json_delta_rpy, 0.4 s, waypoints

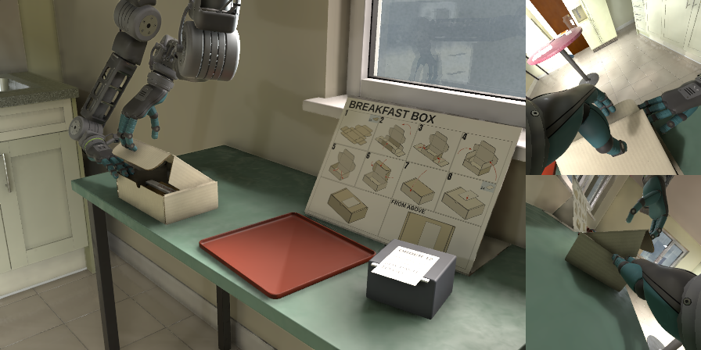R 136 -264 805, -4 46 -89, -7 88 46, 30, tips 55 104 75, 26 143 96, 4 155 101, -17 144 98. L 101 -145 967, -9 -17 -98, -97 -23 13, 61, tips 15 -9 124, 21 -85 125, 4 -85 124, -12 -85 122. Base. Camera 507 1123 1330, -48 -81 -33, -86 51 0

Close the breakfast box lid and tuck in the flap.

{"right": {"position": {"x": -0.4, "y": -1.1, "z": -2.1}, "rotation": {"roll": -0.7, "pitch": -0.1, "yaw": 0.0}, "grip": 0.28, "thumb": {"thumb_x": 0.4, "thumb_y": 0.0, "thumb_z": -0.5}, "index": {"index_x": 0.8, "index_y": -3.9, "index_z": 4.9}, "middle": {"middle_x": -0.8, "middle_y": -3.2, "middle_z": 3.3}, "ring": {"ring_x": 0.1, "ring_y": -0.7, "ring_z": 0.6}}, "left": {"position": {"x": -20.8, "y": -4.7, "z": -24.2}, "rotation": {"roll": -1.4, "pitch": 4.3, "yaw": -0.4}, "grip": 0.65, "thumb": {"thumb_x": 0.0, "thumb_y": 0.1, "thumb_z": 0.0}, "index": {"index_x": 0.0, "index_y": 0.3, "index_z": 0.0}, "middle": {"middle_x": -0.2, "middle_y": -3.4, "middle_z": 1.7}, "ring": {"ring_x": -0.1, "ring_y": -0.2, "ring_z": 0.0}}}
